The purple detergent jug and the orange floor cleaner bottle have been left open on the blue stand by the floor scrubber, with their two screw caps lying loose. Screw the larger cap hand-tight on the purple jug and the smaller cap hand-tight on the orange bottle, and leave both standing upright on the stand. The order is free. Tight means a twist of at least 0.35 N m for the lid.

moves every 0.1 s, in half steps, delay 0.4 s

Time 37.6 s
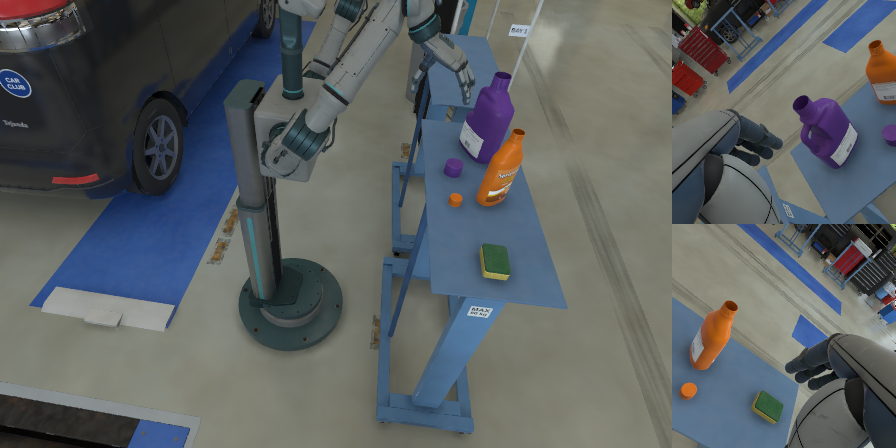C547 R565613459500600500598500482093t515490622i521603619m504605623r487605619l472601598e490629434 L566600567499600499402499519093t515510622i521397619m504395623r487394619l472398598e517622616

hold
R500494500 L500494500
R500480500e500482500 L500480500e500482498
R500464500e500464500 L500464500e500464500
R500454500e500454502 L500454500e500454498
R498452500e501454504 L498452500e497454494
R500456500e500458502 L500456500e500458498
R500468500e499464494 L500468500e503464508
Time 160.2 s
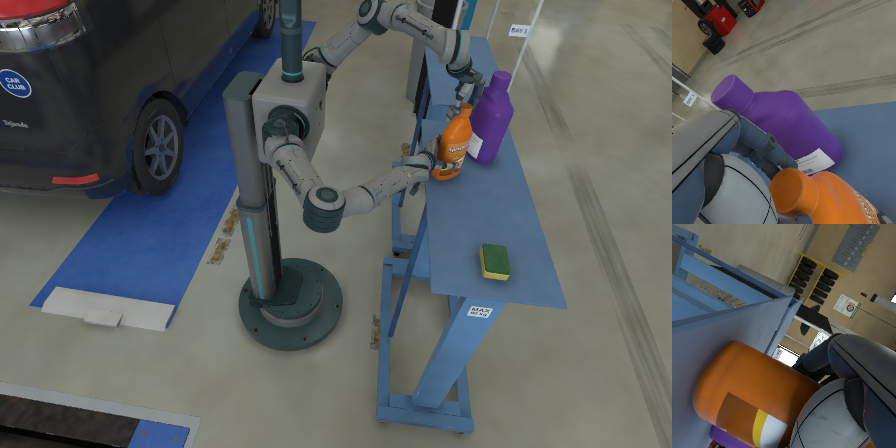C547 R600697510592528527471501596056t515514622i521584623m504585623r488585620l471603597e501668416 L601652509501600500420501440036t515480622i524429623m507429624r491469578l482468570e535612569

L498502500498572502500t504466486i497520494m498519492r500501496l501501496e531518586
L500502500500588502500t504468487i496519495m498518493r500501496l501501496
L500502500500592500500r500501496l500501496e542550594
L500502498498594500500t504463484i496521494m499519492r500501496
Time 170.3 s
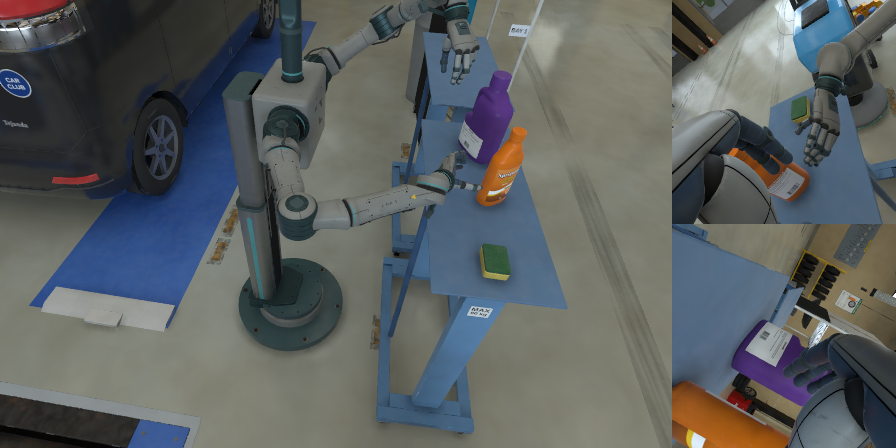C547 R604684473593528526473501596088t515496622i521598621m504599623r487599619l472597601e486670411 L587632518500600499469501595055t516487622i524418623m506418623r492468578l482468570e548631606

done
